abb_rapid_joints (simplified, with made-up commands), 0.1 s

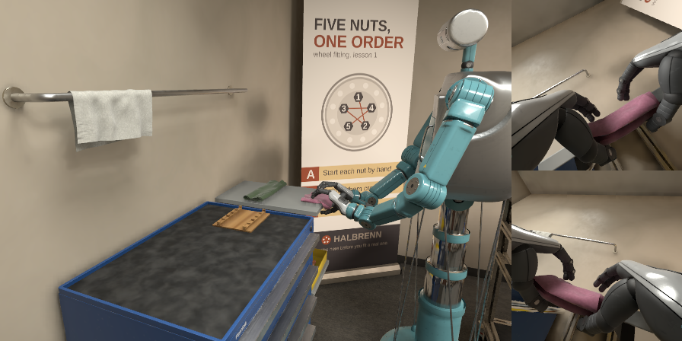R joints 21 -2 -44 37 19 51 14, 503 29 956, 70 61 -37, 47 0 88, 62, tips 15 8 125, 21 85 125, 4 85 125. L joints 18 21 -63 65 -108 -53 151, 502 109 956, 85 -26 -45, -47 -1 -88, 62, tips 15 -8 125, 21 -85 126, 4 -85 125. Torso joints 495. Base. Camera 182 1427 1439, 41 -88 -24, -91 -42 -1
T_ROB_R: MoveAbsJ [21.1,-1.9,-44.2,36.8,19.4,50.5,13.7], v10, fine, tool0;
T_ROB_R: g_MoveTo 61.7;
T_ROB_R: Set_thumb [14.8,8.5,124.7];
T_ROB_R: Set_index [21.0,85.2,125.4];
T_ROB_R: Set_middle [4.2,85.3,125.4];
T_ROB_L: MoveAbsJ [18.3,20.7,-63.3,64.9,-107.5,-53.2,151.4], v10, fine, tool0;
T_ROB_L: g_MoveTo 61.6;
T_ROB_L: Set_thumb [15.3,-8.4,124.5];
T_ROB_L: Set_index [21.2,-84.8,125.7];
T_ROB_L: Set_middle [3.9,-85.0,125.1];
Set_torso [495.0];
Set_base [0.0,0.0,0.0];

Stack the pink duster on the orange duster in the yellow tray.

T_ROB_R: MoveAbsJ [20.9,-0.9,-45.1,39.3,21.1,48.9,12.7], v100, fine, tool0;
T_ROB_R: g_MoveTo 61.5;
T_ROB_R: Set_thumb [15.1,8.8,124.6];
T_ROB_R: Set_index [21.0,85.4,125.4];
T_ROB_R: Set_middle [4.2,84.9,125.5];
T_ROB_L: MoveAbsJ [18.2,21.1,-62.8,66.2,-106.9,-52.5,150.4], v60, fine, tool0;
T_ROB_L: Set_thumb [15.5,-8.5,124.5];
T_ROB_L: Set_index [21.1,-85.1,125.7];
T_ROB_L: Set_middle [3.9,-85.2,125.2];
Set_base [0.2,0.2,0.0];
